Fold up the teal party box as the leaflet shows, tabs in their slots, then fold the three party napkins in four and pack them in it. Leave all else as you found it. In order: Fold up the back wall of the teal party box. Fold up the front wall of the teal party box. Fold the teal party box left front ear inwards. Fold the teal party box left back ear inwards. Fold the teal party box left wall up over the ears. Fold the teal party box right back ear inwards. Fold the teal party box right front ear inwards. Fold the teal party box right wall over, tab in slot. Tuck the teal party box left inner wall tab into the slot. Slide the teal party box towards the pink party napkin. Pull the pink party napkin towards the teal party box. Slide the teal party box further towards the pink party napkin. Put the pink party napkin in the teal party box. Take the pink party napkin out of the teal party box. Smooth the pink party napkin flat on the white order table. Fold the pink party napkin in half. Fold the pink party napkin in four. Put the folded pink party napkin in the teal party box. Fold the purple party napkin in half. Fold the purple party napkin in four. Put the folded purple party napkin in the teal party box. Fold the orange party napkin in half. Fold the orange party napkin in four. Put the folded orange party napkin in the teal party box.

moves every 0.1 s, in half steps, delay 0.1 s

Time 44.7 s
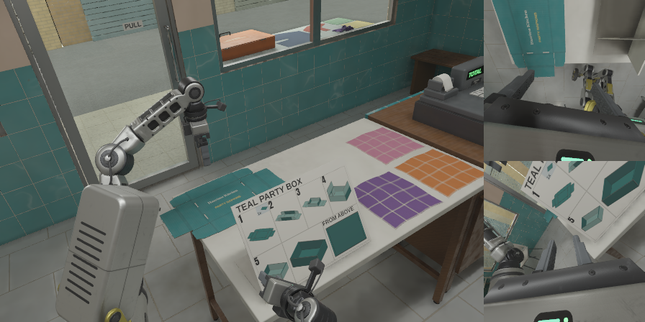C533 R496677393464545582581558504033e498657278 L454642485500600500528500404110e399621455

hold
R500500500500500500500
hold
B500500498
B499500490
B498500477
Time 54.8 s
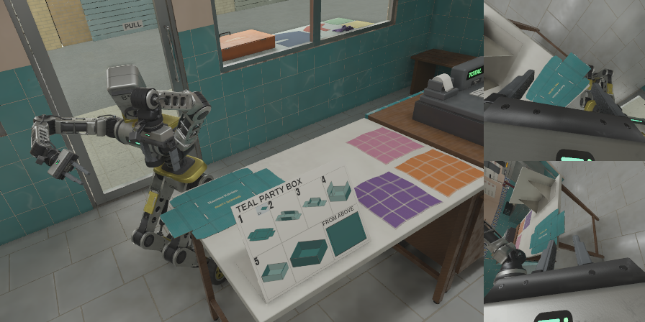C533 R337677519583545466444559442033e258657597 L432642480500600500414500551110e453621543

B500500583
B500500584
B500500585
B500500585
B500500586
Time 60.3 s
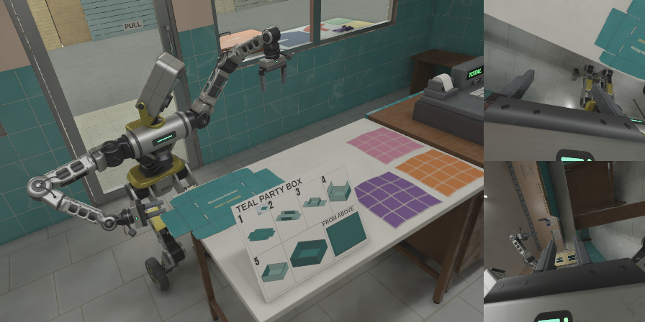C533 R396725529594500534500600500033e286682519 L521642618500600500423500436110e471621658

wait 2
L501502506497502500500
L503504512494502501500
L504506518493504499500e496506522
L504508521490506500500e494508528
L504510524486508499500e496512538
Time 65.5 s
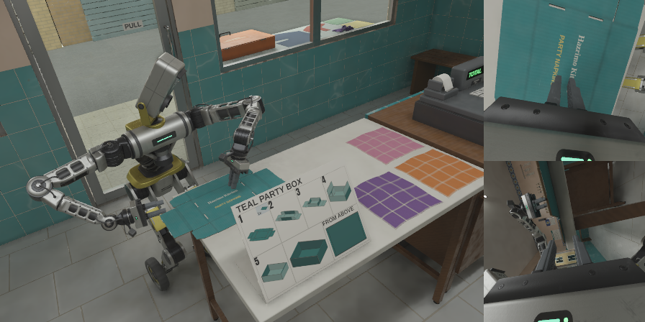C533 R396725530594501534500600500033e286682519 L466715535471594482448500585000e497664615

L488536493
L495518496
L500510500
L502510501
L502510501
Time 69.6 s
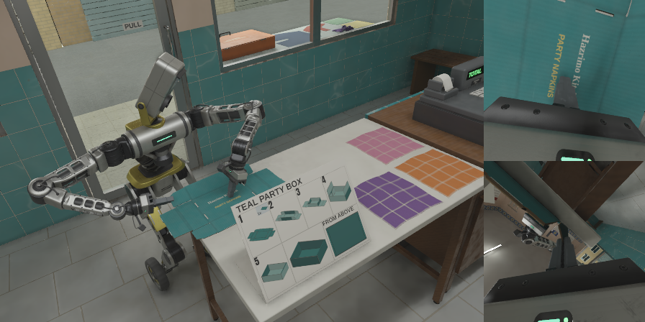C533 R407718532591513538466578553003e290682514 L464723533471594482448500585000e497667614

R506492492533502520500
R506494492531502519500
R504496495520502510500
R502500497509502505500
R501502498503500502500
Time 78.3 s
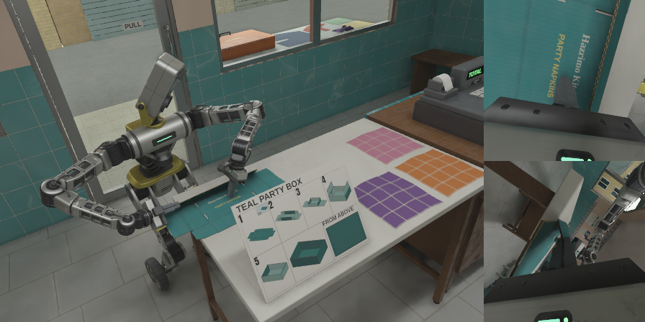C533 R414716519570520568465427558003e312676500 L464723534471594482448500585000e497667614

R505514494528500519500
R505518491530500520505
R505522491531500522505
R506524489528502522505 L500512500
R506526489518504516505
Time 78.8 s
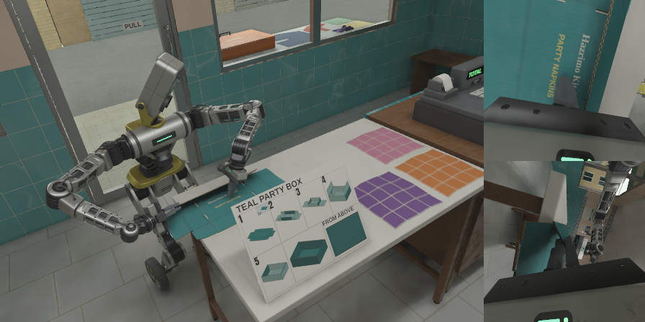C533 R415717519566510574475410535008e318677498 L464723533471594481448501585000e497667613

R506524489504504511505
R506524489499504507505
hold
hold
R505520491486506499500
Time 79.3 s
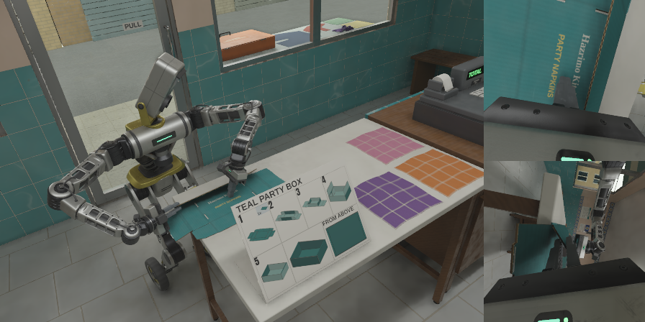C533 R415717519566509575476408532009e318678497 L464723533471594481448501585000e497667613

R503516492473506492500
R502512497469504488500
R501508498468502486505
R499504502469502484505
R498500503468502483505
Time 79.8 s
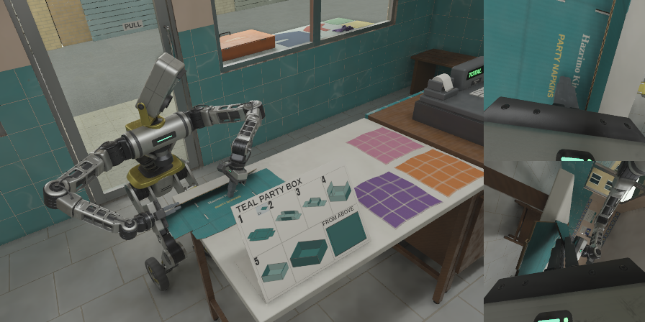C533 R414716519570518569466423554004e313677499 L464723533471594482448501585000e497667614

R495498506468500483505
R494496508471500482505
R494496511471500482500
R494496511469498481500
R494496511469498481500
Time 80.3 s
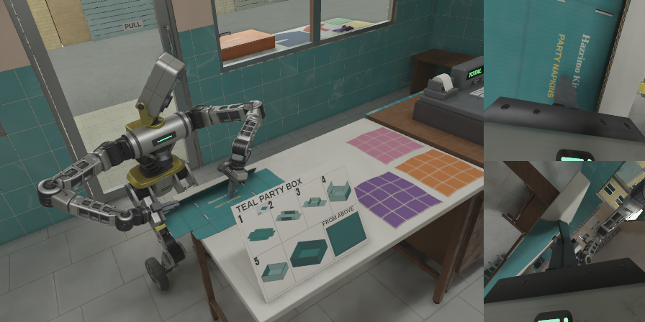C533 R413715521574525562456448573002e307677502 L464723533471594482448500585000e497667614

R493496509469498481512
R493498509469500481500
R494496508469500481510
R495496509471500482500
R495498509471500482511
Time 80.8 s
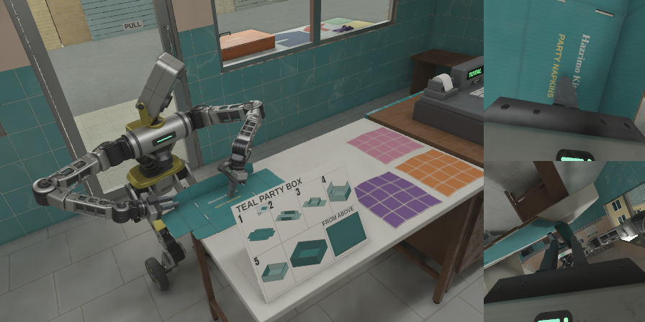C533 R411714524578529555449479584025e300678506 L464723533471594482448500585000e497667614

R494500511472500481500
R493500509472500481511
R494500508471500482500
R495502509472500484500
R498502506483500489500
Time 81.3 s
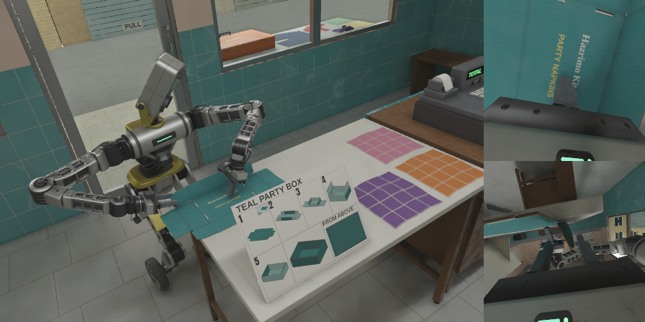C533 R410713526583530547448511585047e295679510 L464723533471594482448500585000e497667614

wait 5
R501502498
hold
hold
hold
R488494493500500500496
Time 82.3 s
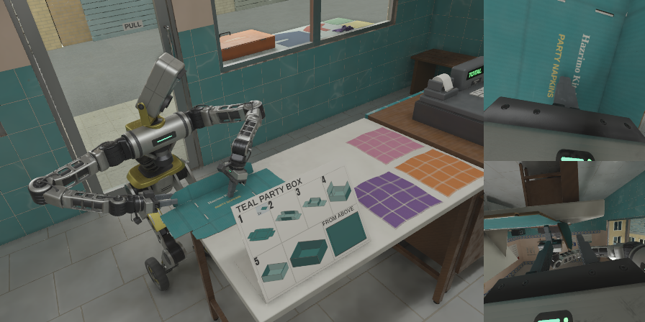C533 R410714527584529546449514585047e294679511 L464723533471594482448500585000e497667614

R474488485
R469484481500500500495
R475486480498498499496
R496490469489496489500
R519498456477494480500
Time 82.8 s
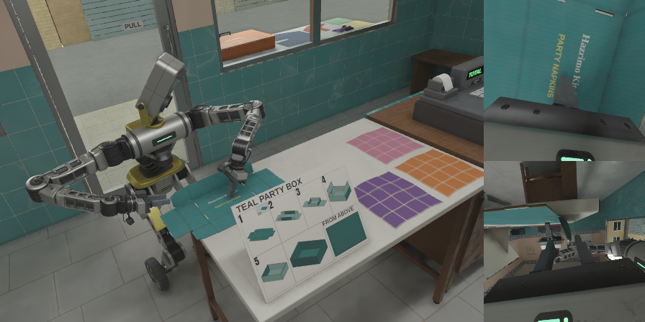C533 R404710521584528546448519584039e290680515 L464723533471594482448500585000e497667614

R529502452474492478500
R531502453476492476497e536494467
R529502452474492475500e537494468
R529504452474492475500e540498471
R529504452474492475500
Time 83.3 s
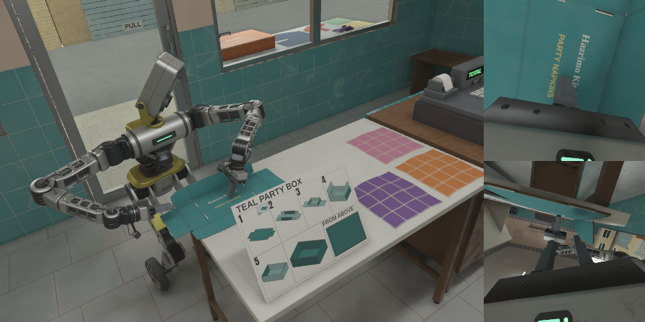C533 R412710508586520547450549571036e300679507 L464723533471594482448500585000e497666614

R529502452474492475500
R528502454473492476500
R528502454473492476496
R529502452474492475500
R529502452474492475495
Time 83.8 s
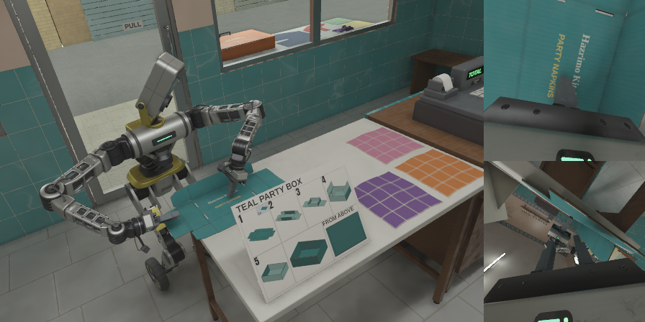C533 R419711496586512550459575551036e312682500 L464723533471594482448500585000e497667614

R528502454474492475500
R528502454474492475500
R529504452474494475495
R528504454476494476497
R528502454474492478500e567514489
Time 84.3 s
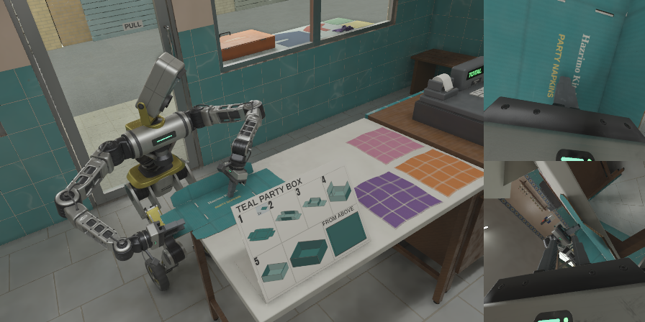C533 R427711483584505554476593528028e326687496 L464723533471594482448500585000e497667614

R526504457474492478500e570514491
R518518471480494480500
R507532488485496483500
R504540495485498486500
R504540498486498489497
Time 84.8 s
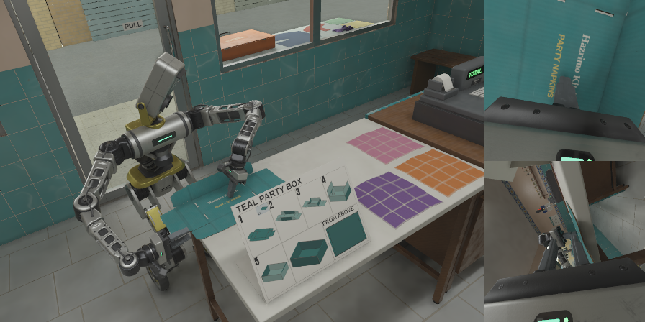C533 R430717477581501558492599509028e340693495 L464723533471594482448500585000e497667614

R504540498487496487500
R504536498487496487500
R503524500
hold
R501502498500500500500
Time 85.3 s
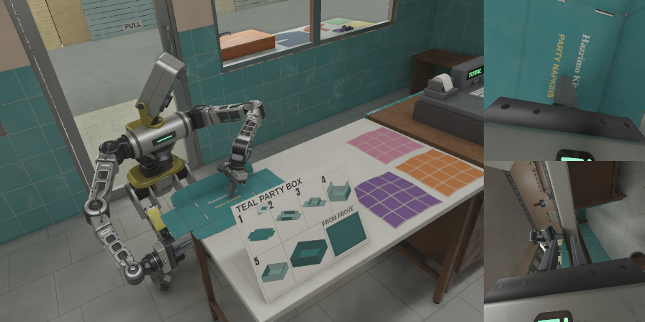C533 R431724477580500560500600500025e345698496 L464723533471594482448500585000e497667614

R500500497
hold
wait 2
R509502505500500500497
R515502509500500500495
R517500513
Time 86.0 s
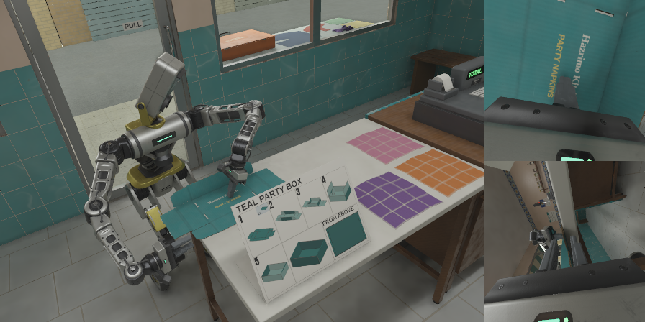C533 R432724477580500560500600500020e346698496 L464723533471594482448500585000e497667614

R517500513500500500497
R519500512
R517502511
R509502507
hold
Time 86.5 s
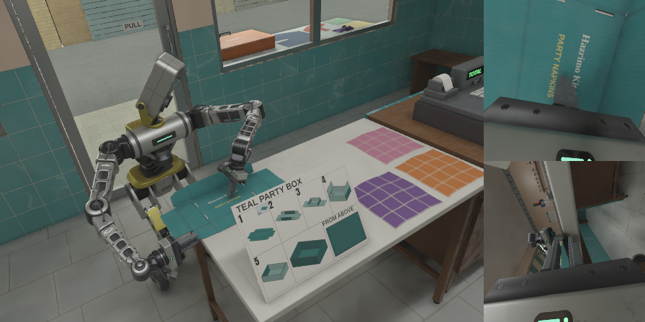C533 R436724481580500560500600500017e346698496 L464723533471594482448500585000e497667614

hold
R501502498500500500494
hold
R501500498500500500497
hold
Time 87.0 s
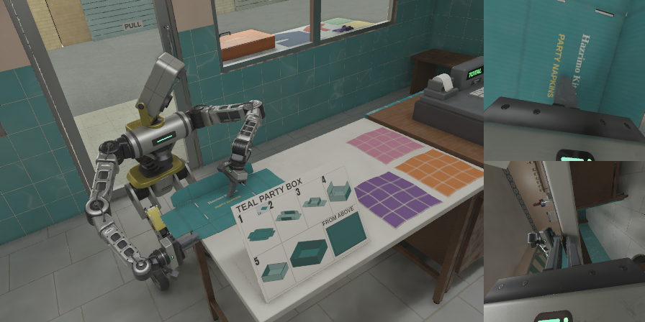C533 R437724481580500560500600500006e346699496 L464723533471594482448500585000e497667614

R501500498500500500497
hold
hold
hold
R500498500488500493500
R500494500475500486500
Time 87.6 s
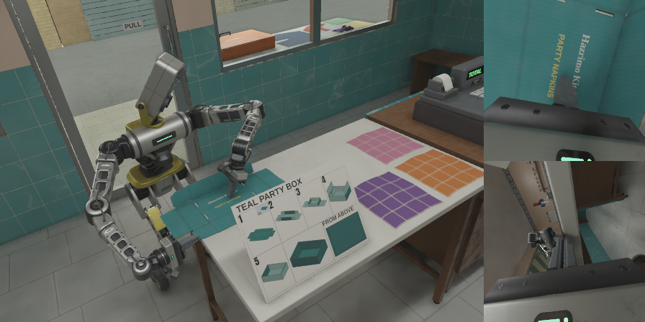C533 R437723481580500560501600499002e346698496 L464723533471594482448500585000e497667614

R500490500471500482500
R499490502471500482500
R499490502471500482500
R499490502471498482500e492488497
R498490503470498480500
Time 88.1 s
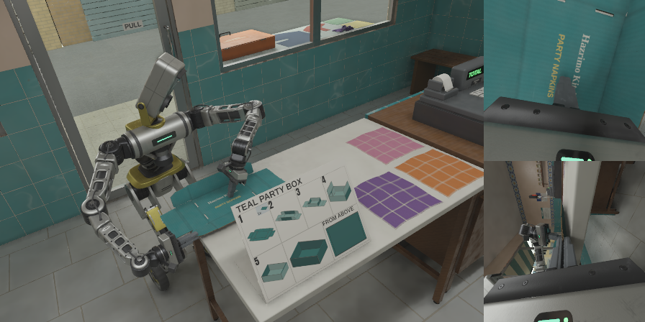C533 R436721481580504559516595473002e343696496 L464723533471594482448500585000e497667614

R498490503469498481500
R496492505469500481500
R496492505469500481500
R496492505470498480500
R496494505471498482500
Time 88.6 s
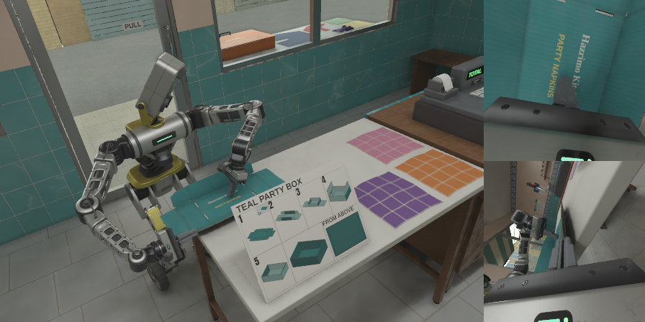C533 R436718482581506558531580448002e338695496 L464723533471594482448500585000e497667614

R495494506471500482500
R495494506469500481500
R495496506469498481500
R497496508471498482500
R495496509471500482500
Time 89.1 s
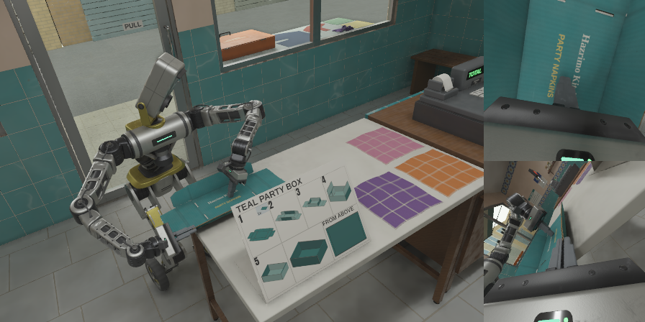C533 R434716484582508556543557430002e333695496 L464723533471594482448500585000e497667614

R495496509469500481500e482494501
R494498508469498481500
R494498508471498482500
R495500509471500482500
R495500509471500482500
